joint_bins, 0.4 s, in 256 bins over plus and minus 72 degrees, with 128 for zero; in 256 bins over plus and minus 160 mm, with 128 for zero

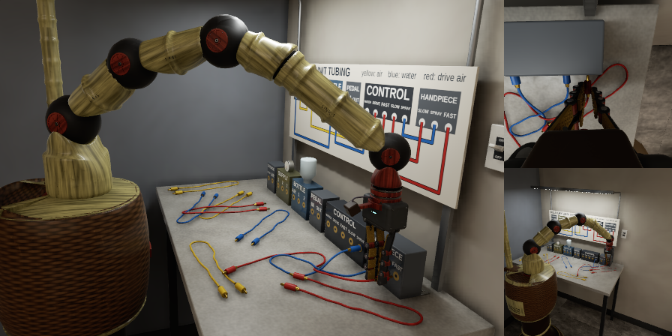R joints 34 51 16 60 1 52 -35, 665 -425 64, 2 0 -100, 1 -100 0, 13. Torso joints 257. Base. Camera 128 -1084 516, 32 91 -26, 94 -33 2

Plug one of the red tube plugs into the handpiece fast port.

127 132 126 123 128 132 129 0 128 128 128 128
